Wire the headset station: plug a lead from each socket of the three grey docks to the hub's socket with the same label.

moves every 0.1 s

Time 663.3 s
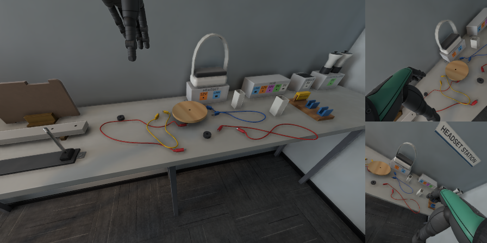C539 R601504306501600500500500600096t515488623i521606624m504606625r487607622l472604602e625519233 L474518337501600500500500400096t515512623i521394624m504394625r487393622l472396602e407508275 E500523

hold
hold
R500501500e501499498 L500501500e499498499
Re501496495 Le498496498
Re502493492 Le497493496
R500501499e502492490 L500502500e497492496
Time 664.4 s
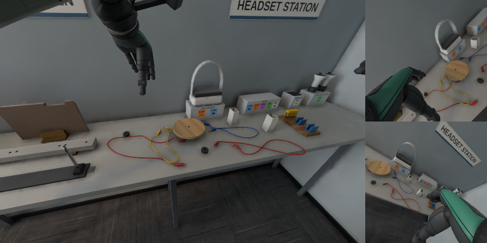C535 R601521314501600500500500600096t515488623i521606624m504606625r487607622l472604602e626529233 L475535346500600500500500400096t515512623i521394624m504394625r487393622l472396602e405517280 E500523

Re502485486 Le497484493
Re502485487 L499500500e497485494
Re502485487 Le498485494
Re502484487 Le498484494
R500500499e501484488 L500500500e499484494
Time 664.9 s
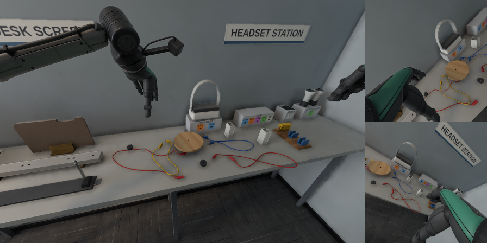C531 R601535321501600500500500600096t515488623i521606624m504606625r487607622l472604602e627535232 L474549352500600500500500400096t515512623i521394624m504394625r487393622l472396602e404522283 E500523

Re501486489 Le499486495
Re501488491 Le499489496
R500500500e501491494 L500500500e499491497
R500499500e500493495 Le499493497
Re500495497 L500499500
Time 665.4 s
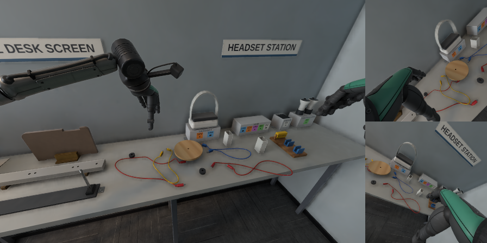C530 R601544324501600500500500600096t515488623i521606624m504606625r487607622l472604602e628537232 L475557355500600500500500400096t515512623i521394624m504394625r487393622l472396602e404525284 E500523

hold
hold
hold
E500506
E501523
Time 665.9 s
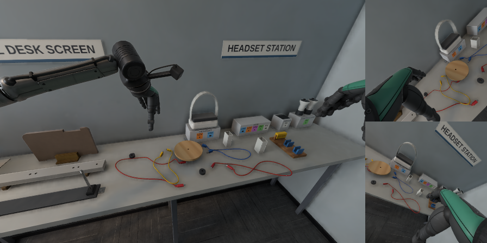C530 R601544324501600500500500600096t515488623i521606624m504606625r487607622l472604602e628537231 L475558356500600500500500400096t515512623i521394624m504394625r487393622l472396602e404525284 E500524

E501542
E501550
E501540
hold
hold
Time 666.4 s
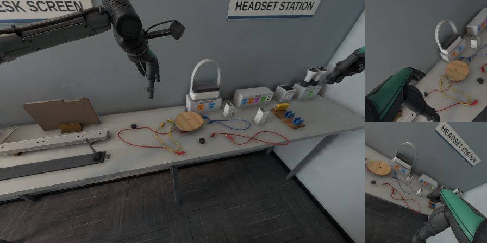C541 R601540325501600500500500600096t515488623i521606624m504606625r487607622l472604602e628533232 L475553357500600500499500400096t515512623i521394624m504394625r487393622l472396602e404521286 E500535

hold
hold
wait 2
R495503505500501501500 L493504501500498498500
R489507511499502502500 L485510503499496496500
R479515521499504504500 L473519506498494493500
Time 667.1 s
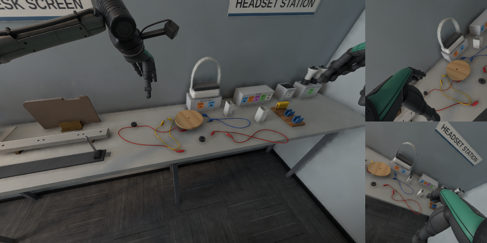C541 R598541328499600500502500600096t515488623i521606624m504606625r487607622l472604602e627532234 L471556358504600499503499400096t515512623i521394624m504394625r487393622l472396602e402522285 E500535

R471522529499505506500 L465526508497492490500
R466527535498506507500 L459529508497489488500
R465527537498507508500 L459529508497488487500
R464528538498508509500 L461528508497488487500
R465528538499509509500 L461529508496488486500e480513479
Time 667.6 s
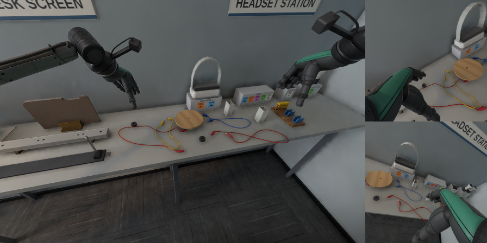C541 R581555346485599497513505599096t515488623i521606624m504606625r487607622l472604602e624525247 L453570362525597497520492402096t515512623i521394624m504394625r487393622l472396602e390532276 E500535

R465529538498509509500 L461529508496488486500
R464528537498509510500e481489537 L460529508497488487500
R464529537498509510500e479493537 L460530508497489488500
R464528538499509510500e476496538 L461529508497490489500
R465528538499509509500e474501538 L469523506498492491500
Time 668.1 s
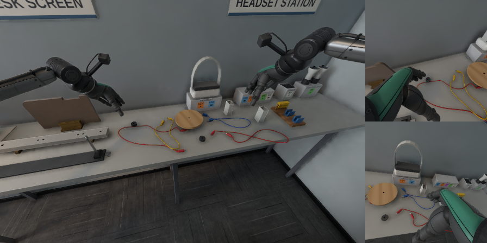C541 R564567363471595496525512596096t515488623i521606624m504606625r487607622l472604602e614520266 L436583365544590498534481408096t515512623i521394624m504394625r487393622l472396602e383538268 E500535

R465528538499509509500e471503538 L479515504499494494500
R465529537499508509500e469506537 L490507502499497497500
R464527537499508509500
R465527536499507508500
R467524535499507507500 L500498500
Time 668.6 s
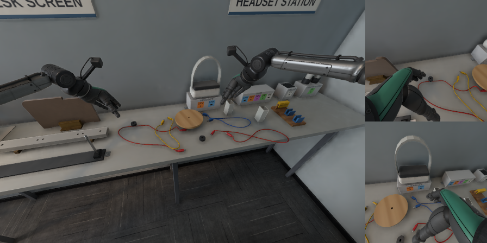C541 R544582383455589498535520591096t515488623i521606624m504606625r487607622l472604602e598524284 L430587366549587499538477410096t515512623i521394624m504394625r487393622l472396602e382539266 E500535

R475520527500505505500
R484512517500504504500
R493505508
hold
hold
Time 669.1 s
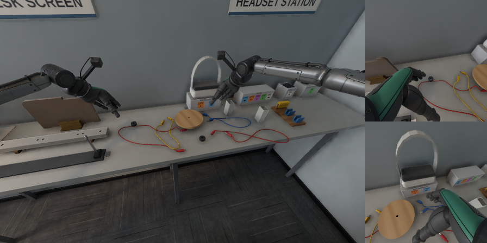C541 R538587389451587499539523589096t515488623i521606624m504606625r487607622l472604602e589529291 L430587366549587499538477410096t515512623i521394624m504394625r487393622l472396602e382539266 E500535

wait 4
R501499500
hold
hold
R500499500
hold
hold
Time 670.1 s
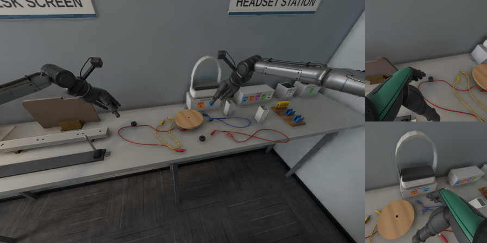C541 R539587389451587499539522589096t515488623i521606624m504606625r487607622l472604602e589529291 L430587366549587499538477410096t515512623i521394624m504394625r487393622l472396602e382539266 E500535

L500500499
R500499498 B501499501
L500500499
R500500497 L500500498 B502498502
R500501496 L500500498 B503497502
R499499494500501500500 L499499497500501500500 B505496503
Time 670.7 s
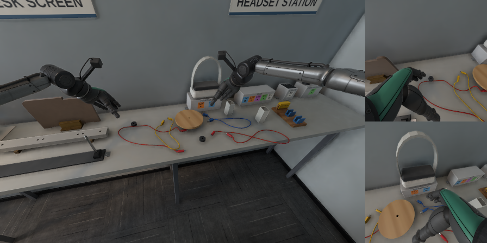C541 R538587388451587499539522589096t515488623i521606624m504606625r487607622l472604602e590528290 L430587366549587499538477410096t515512623i521394624m504394625r487393622l472396602e382539265 E500535

R500500494 L499499497 B505495503
R500500494500501500500 L499500496500501500500 B506495504
R500500492 L499500496500501500500 B506494505
R500499491500501500500 L499499495 B508494505
R499500490 L498499495500501500500 B508492506
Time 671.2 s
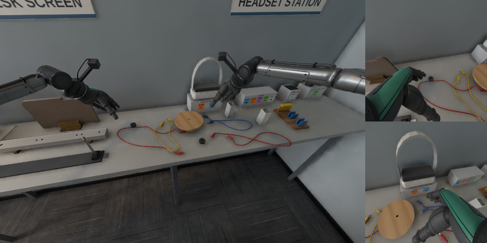C541 R538586385451587500540522589096t515488623i521606624m504606625r487607622l472604602e593527288 L429587364549587498536477410096t515512623i521394624m504394625r487393622l472396602e381539264 E500535

R499500489500501500500 L498499494500501500500 B509492506
R500500489500501500500e506493495 L498500494500502500500 B509491507
R500500488500502500500 L499499493 B510491507
R499499487 L498500493500502500500 B510490508
R498501486499502500500 L498501493 B511490508
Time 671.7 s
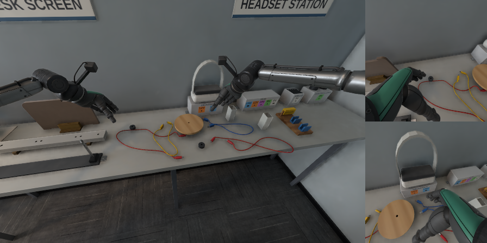C541 R538588379451587502543522588096t515488623i521606624m504606625r487607622l472604602e596525285 L428588361549587497534477409096t515512623i521394624m504394625r487393622l472396602e379539261 E500535

R498499486 L497500493500502500500 B512490508
R499500486500502500500 L498499493 B513489508
R499501486 L497500493500502500500 B512489509
R498500485500501500500 L497500492500502500500 B513488510
R498499484499502500500 L497499491500502500500 B513488510
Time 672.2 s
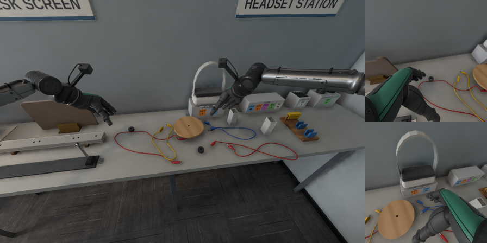C541 R537587372451587503545522587096t515488623i521606624m504606625r487607622l472604602e600524282 L427588357549587495531478408096t515512623i521394624m504394625r487393622l472396602e377539257 E500535

R498499483 L497499491500502500500 B514488509
R498500484499502500500 L497500492500502500500 B513488509
R498500484500502500500e506495494 L497500492500502500500 B514488510
R497499484 L497500491500502500500 B514487510
R498500483500501500500 L496499491500502500500 B514487510
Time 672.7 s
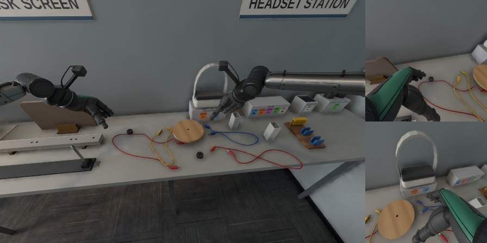C541 R536587363452587505548522585096t515488623i521606624m504606625r487607622l472604602e603522278 L425588352549587494528478407096t515512623i521394624m504394625r487393622l472396602e375539253 E500535

R497499484500502500500 L497500492500502500500 B513487510
R498500484 L497499492500502500500 B513488510
R497500483500502500500 L496500491 B514488510
R496500484499502500500 L496500491500502500500 B514488509
R496500485 L496500492499502500500 B513488509
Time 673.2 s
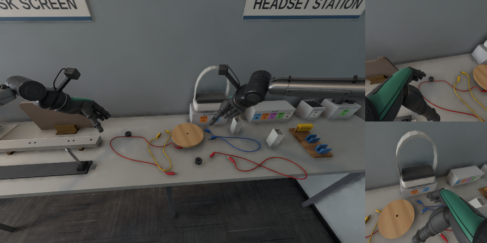C541 R534587356452587507552522583096t515488623i521606624m504606625r487607622l472604602e606522275 L424588348548587493525478406096t515512623i521394624m504394625r487393622l472396602e374539249 E500535

R497500486500501500500 L497500493499502500500 B513488509
R497499485500502500500 L496499492500502500500 B513488509
R497499485e502495496 L497499492 B512489509
R497500486500501500500e501496497 L497500493500502500500 B511490509
R497500486500501500500 L497500493 B511490508
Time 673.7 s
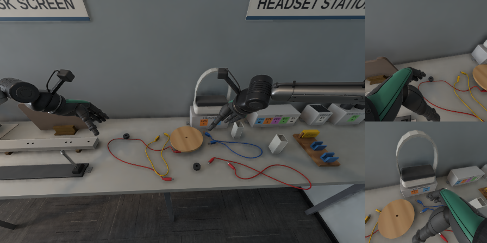C541 R533587349452587508553522582096t515488623i521606624m504606625r487607622l472604602e608521273 L422588344548587491522478405096t515512623i521394624m504394625r487393622l472396602e373538246 E500535

R497499487500502500500 L496500493500502500500 B511490508
R497499489 L497499494 B510491507
R498500490500501500500 L498500495500502500500 B510491507
R497500490500501500500 L497500495 B509492506
R497500490499501500500 L497500495 B508492506
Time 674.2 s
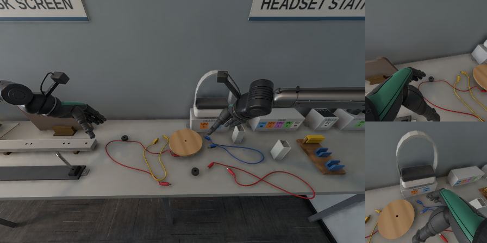C541 R531587343452587509555522580096t515488623i521606624m504606625r487607622l472604602e609521272 L420588342548587490520478405096t515512623i521394624m504394625r487393622l472396602e372538243 E500535

R498499491499501500500 L498499495500501500500 B507494505
R498499491500501500500 L498499495 B507494505
R498500493 L498499496 B506495504
R498500494 L498500497500501499500 B505495504
R498500495 L499500498 B504496503
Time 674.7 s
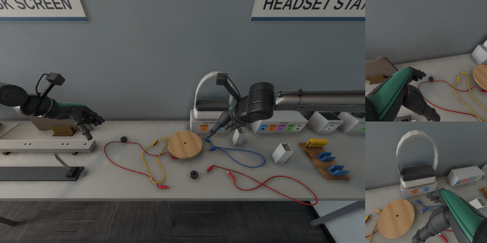C541 R530587339452587510556522580096t515488623i521606624m504606625r487607622l472604602e610521271 L420588340548587489518478404096t515512623i521394624m504394625r487393622l472396602e372538241 E500535

R499499495500501500500 L499499498 B503497503
R499500497 L499499498 B503498502
R499500498 B502498501
R499500499 L499500499
hold
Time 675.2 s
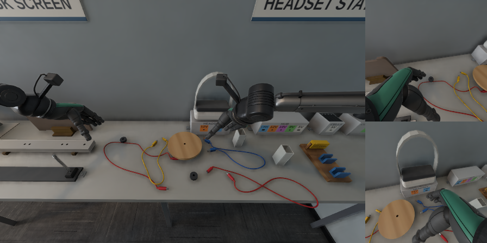C541 R530587339452587510557522579096t515488623i521606624m504606625r487607622l472604602e610521272 L419588339548587489518478404096t515512623i521394624m504394625r487393622l472396602e372538240 E500535

hold
R500499499
hold
hold
hold
Rm500497500
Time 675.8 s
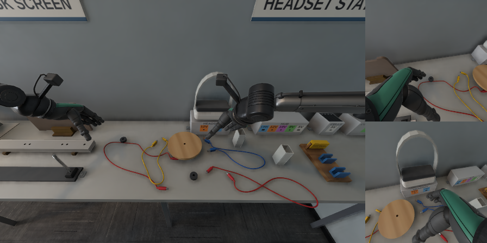C541 R530587338452587510557522579096t515488623i521606624m504606625r487607622l472604602e610521272 L419587339548587489518478404096t515512623i521394624m504394625r487393622l472396602e372538240 E500535

Ri498500500m500480498r500487501l500497502
Ri496500500m500453483r500460494l502476507
Ri495500500m502444459r502439468l506444494
Rm503461454r503449451l507439465
Ri498500500m502485467r502476453l504462454
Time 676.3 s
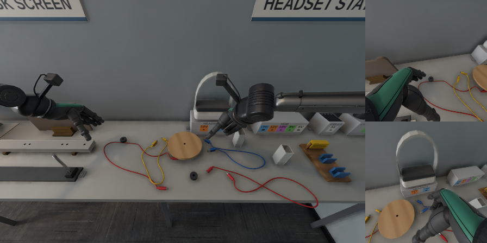C541 R530587338452587510557522579073t515488623i516605624m506546588r489545592l477548596e610521272 L419587339548587489518478404096t515512623i521394624m504394625r487393622l472396602e372538240 E500535

Rr501496474l501491465
Rl500500488
Rt500501500i500499500l501501495
R502501501500499499500t500506501i500493501
R505502503501497499500t500512501i500489501
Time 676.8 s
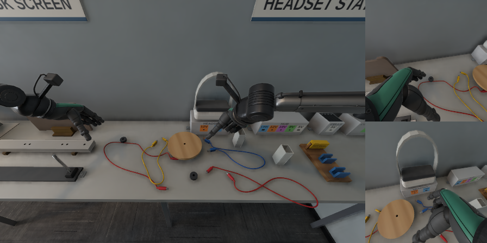C541 R530587339453588510557522580066t515492624i516600625m506544575r490541567l479539560e610521272 L419587339548587489518478404096t515512623i521394624m504394625r487393622l472396602e372538241 E500535

R512504507501495498500t500515501i500486501
R518506510502492496500t500513500i500488500
R522508513502490494500t500505500i500494500
R523509513503488494500t500503500
R524509514503487493500t500503500i500499500
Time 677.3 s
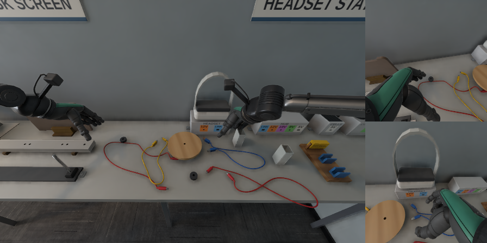C541 R540591344459591505544515588045t515505624i516588625m506544575r490541566l479539560e614524268 L419587339548587489518478404096t515512623i521394624m504394625r487393622l472396602e372538240 E500535

R524509514503487493500i499498500
R524509514503487493500e503501493
R524510514503486493500
R524509514503486492500
R524509514503486492500e504510495
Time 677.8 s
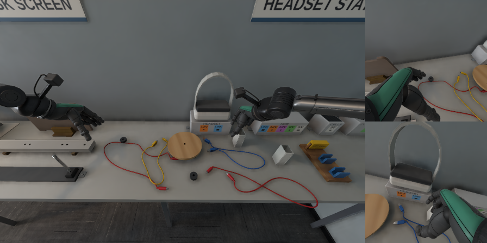C541 R552597351470596501523506597042t515508624i515586625m506544575r490541566l479539560e616525265 L419588339548587489518478404096t515512623i521394624m504394625r487393622l472396602e372538241 E500535

R526510516503485492500
R530512517503485492500
R528511516504486493500
R523508512503489494500
R513505507
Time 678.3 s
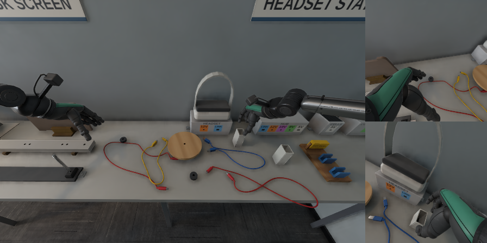C541 R566602358482598500501500600042t515508624i515586625m506544575r490541566l479539560e617529264 L419587339548587489518478404096t515512623i521394624m504394625r487393622l472396602e372538240 E500535

R505502503501498498500
hold
hold
hold
R500510498
R499520497
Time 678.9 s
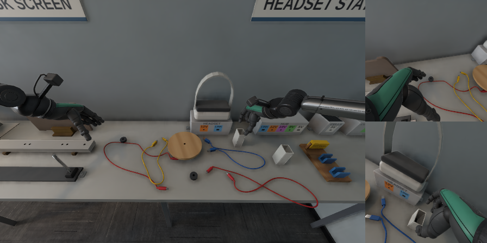C541 R566603359483599500501500600042t515508624i515586625m506544575r490541566l479539560e617529265 L419587339548587489518478404096t515512623i521394624m504394625r487393622l472396602e372538241 E500535

R499525497
R499520499
R500515499
R500509500e501508499
hold
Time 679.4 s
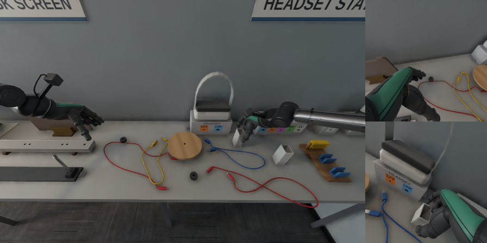C541 R566612358483599500501500600042t515508624i515586625m506544575r490541566l479539560e616533266 L419588339548587489518478404096t515512623i521394624m504394625r487393622l472396602e372538240 E500535

hold
hold
hold
Rt499505500i500494500
Rt499511500i500488500
Rt500511500i501488500
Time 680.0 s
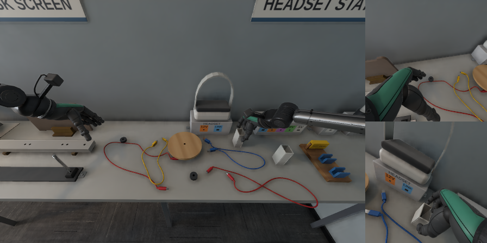C541 R566613358483599500501500600031t515515624i515577625m506544575r490541566l479539560e616534266 L419588339548587489518478404096t515512623i521394624m504394625r487393622l472396602e372538241 E500535

Rt500510500i500488500
Rt500509500i500495500
Rt500499500i500499500
Rt501503499i501495499m500500498r500500498l500500498
Rt501506499i501489498m500500497r500500497
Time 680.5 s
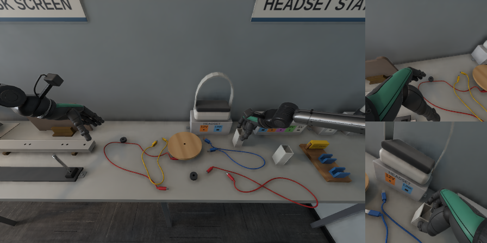C541 R566613358483599500501500600025t515518624i515573625m506544573r490541565l479539559e616534266 L419588339548587489518478404096t515512623i521394624m504394625r487393622l472396602e372538241 E500535

Rt501509498i501489498m500500497r500500497l501500497
Rt501512498i501488498m500500497r500500497
Rt501513498m500500497r500500497l501501497
Rm500500497r500500497
Rm500500497r500500497l500500498
R501499500m500500497r500500497l500500498
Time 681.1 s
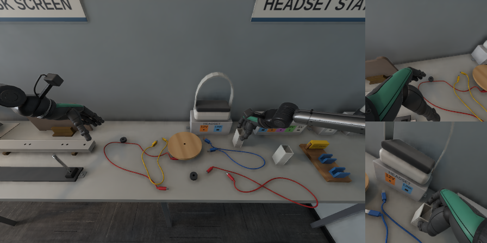C541 R566613358483599500501500600024t515519624i515572625m506544568r490540560l479540555e616534266 L419588339548587489518478404096t515512623i521394624m504394625r487393622l472396602e372538241 E500535

R504496504
R509493509m500500497r500501497l500501498
R515494516
R519498519
R514503514t500512498m500501498r499501499l500501499
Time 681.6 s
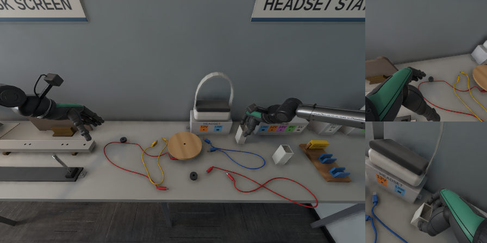C541 R571611363483599500501500600024t515519624i515572625m506544564r490541557l479540552e615534268 L419588339548587489518478404096t515512623i521394624m504394625r487393622l472396602e372538241 E500535

R506506506
R502505501
Ri502488497r500502499l500501499
hold
hold
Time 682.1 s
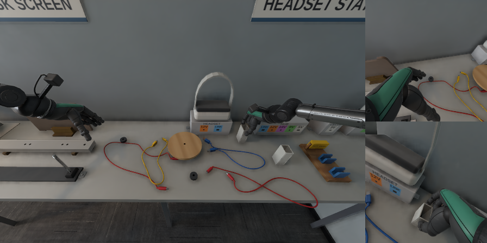C541 R573613365483599500501500600024t514519624i515571625m506545563r490543556l478542551e615535269 L419588339548587489518478404096t515512623i521394624m504394625r487393622l472396602e372538241 E500535

hold
hold
hold
R499501499
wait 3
Rt501508499i501491499
Rt500503500i500497500
Rt500499500i500501500
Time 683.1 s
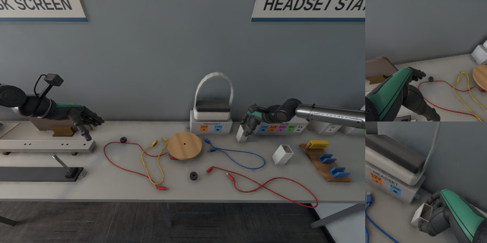C541 R573613365483599500501500600026t514518624i515573626m506545563r490543556l478542551e615535269 L419588339548587489518478404096t515512623i521394624m504394625r487393622l472396602e372538241 E500535

Rt500499500i500501500
Rt500498500i500502500
Rt500498500i500502500
Rt500494500i500506500m500500502r500499501l500499501
Rt500493500i500509500m500499506r500499502l500500503
Rm500498507r500499505l500499504
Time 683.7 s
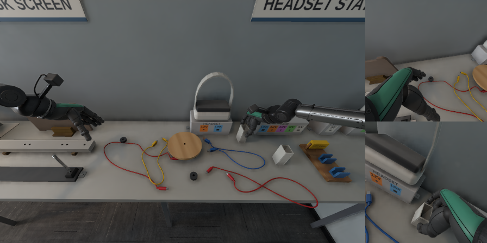C541 R573613365483599500501500600034t514513624i515579626m506544565r490543557l478542552e615535269 L419588339548587489518478404096t515512623i521394624m504394625r487393622l472396602e372538241 E500535

Rt501497500m500499507r500497505l501498506
Rm500500506r500498506
Rr500499505l501499502
Rl500500502
Rr500500502
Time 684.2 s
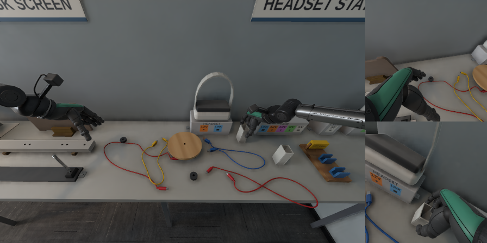C541 R573613365483599500501500600039t515510624i515583625m506544574r490540564l478540558e615535269 L419588339548587489518478404096t515512623i521394624m504394625r487393622l472396602e372538241 E500535

R500499500
R500498500r500500501
R500496500l501499501
R500490500
R500484500
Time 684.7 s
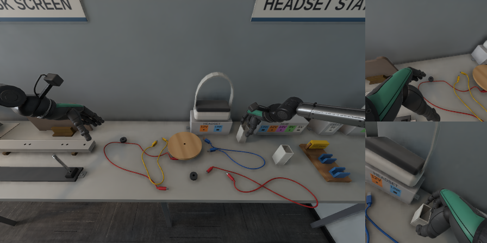C541 R573612365483599500501500600039t515509624i515583625m506544574r490540566l479539560e615534268 L419588339548587489518478404096t515512623i521394624m504394625r487393622l472396602e372538241 E500535

R500477500
R500475500
R500478500e502491496
R500486500
hold
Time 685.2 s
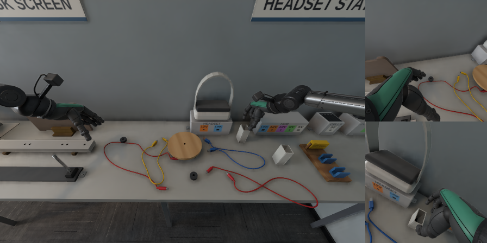C541 R573601365483599500501500600039t515509624i515583625m506544574r490540566l479539560e616531266 L419588339548587489518478404096t515512623i521394624m504394625r487393622l472396602e372538241 E500535

R500498500
hold
hold
R508500492t500498500i500503500
R516500484500501500500
R528501473500503500500
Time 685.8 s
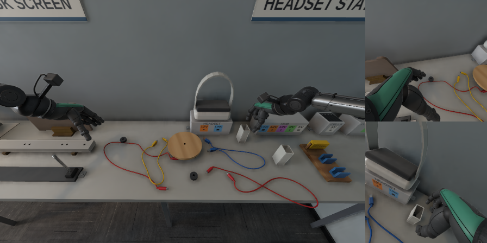C541 R577601361483599501502500600042t515508624i515586625m506544574r490540566l479539560e618531263 L419588339548587489518478404096t515512623i521394624m504394625r487393622l472396602e372538240 E500535

R535501466500503500500
R539501462500504501500
R539501462500504501500
R539501462499504500500
R537501463499503500500
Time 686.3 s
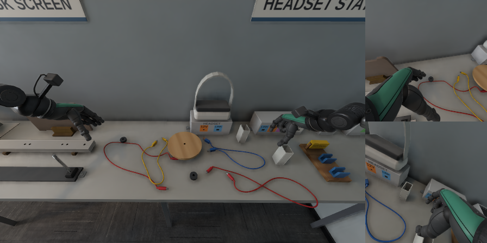C541 R594602344483598502508500600042t515508624i515586625m506544574r490540566l479539560e627536240 L419587339548587489518478404096t515512623i521394624m504394625r487393622l472396602e372538241 E500535

R531501469500503500500
R523501477
R513501488
R504500496499500500500
hold
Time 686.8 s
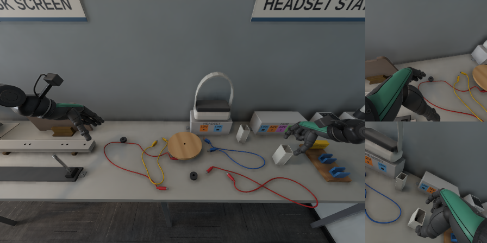C541 R604602334483598502511500599042t515508624i515586625m506544574r490540566l479539560e628540227 L419588339548587489518478404096t515512623i521394624m504394625r487393622l472396602e372538241 E500535

hold
hold
hold
R499510500
R498521499
R498525499
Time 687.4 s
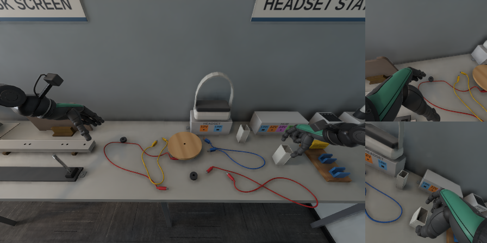C541 R603607334483598502511500599042t515508624i515586625m506544574r490540566l479539560e628540228 L419588339548587489518478404096t515512623i521394624m504394625r487393622l472396602e372538241 E500535

R500521499
R500514500
R500509499
R500504499
hold
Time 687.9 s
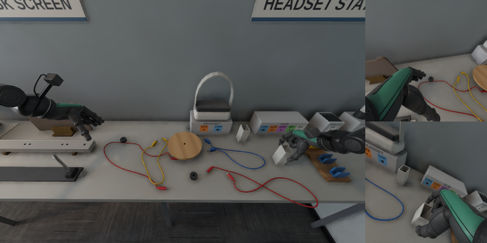C541 R604613334483598502511500599042t515508624i515586625m506544574r490540566l479539560e628540230 L419588339548587489518478404096t515512623i521394624m504394625r487393622l472396602e372538241 E500535

hold
Rt500503500i500497500
Rt500508500i500492500
Rt500512500i500488500
Rt500511500i500488500
Rt500509500i500489500
